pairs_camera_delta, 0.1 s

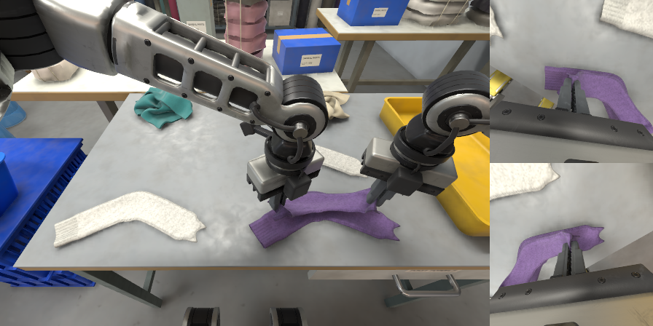R 253 68 407, 1 66 75, 91 31 -28, 3. L 62 74 406, 0 66 75, 89 -34 30, 4. Base. Head 0 49. Camera 1157, 0 -66 -75

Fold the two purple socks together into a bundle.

R: position x=+1 y=+6 z=+3 rotation rx=+0.0 ry=+0.0 rz=-0.1 grip=-3 | L: position x=+1 y=+6 z=+3 rotation rx=+0.0 ry=+0.0 rz=-0.1 grip=-3 | base forward=+0 left=+0 turn_left=+0.0 | head pan=-0.1 tilt=+0.2
